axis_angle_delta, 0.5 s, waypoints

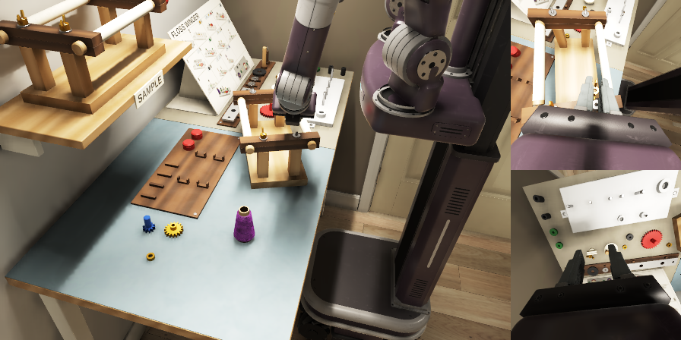R 338 -348 199, -1 0 -100, 1 100 0, 45. L 301 157 177, 8 -70 -71, -99 -12 1, 15. Base. Camera 177 1026 700, 19 -76 -63, -97 -26 1

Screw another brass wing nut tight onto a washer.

right position: 0.0 0.0 0.0
left position: -0.4 0.6 -0.2; rotation: 0.34 -0.45 -0.82 0.2; gripper: 0.0
base: 0.0 0.0 0.0
